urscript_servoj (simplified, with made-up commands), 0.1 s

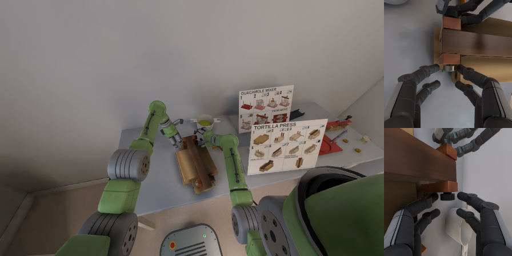R joints 11 -35 76 58 56 -69 -15, 602 -169 93, 71 39 -59, 62 6 79, 35, tips 18 -25 147, 18 26 147, -18 24 146, -18 -24 147. L joints -16 33 56 2 60 -116 63, 587 -38 93, -16 -33 -93, -97 -10 21, 31, tips 19 24 147, 18 -24 147, -18 -23 147, -18 23 146. Torso joints 734. Base. Camera 113 -18 730, 66 -15 -74, -22 -98 0
right: servoj([0.1985, -0.6163, 1.3263, 1.0209, 0.9859, -1.2011, -0.2634])
right: rq_move(185)
right: set_thumb([0.018, -0.025, 0.147])
right: set_index([0.018, 0.026, 0.147])
right: set_middle([-0.018, 0.024, 0.146])
right: set_ring([-0.018, -0.024, 0.147])
left: servoj([-0.2747, 0.5719, 0.9759, 0.0357, 1.0402, -2.0223, 1.1010])
left: rq_move(191)
left: set_thumb([0.019, 0.024, 0.147])
left: set_index([0.018, -0.024, 0.147])
left: set_middle([-0.018, -0.023, 0.147])
left: set_ring([-0.018, 0.023, 0.146])
set_torso([0.734])
set_base([0.000, 0.000, 0.0000])

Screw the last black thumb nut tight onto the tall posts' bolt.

right: servoj([0.1993, -0.6152, 1.3247, 1.0201, 0.9888, -1.2009, -0.2639])
right: rq_move(184)
right: set_middle([-0.018, 0.024, 0.147])
left: servoj([-0.2762, 0.5670, 0.9796, 0.0397, 1.0368, -2.0193, 1.1000])
left: set_thumb([0.018, 0.024, 0.147])
left: set_index([0.018, -0.023, 0.147])
set_base([0.000, 0.000, -0.0001])
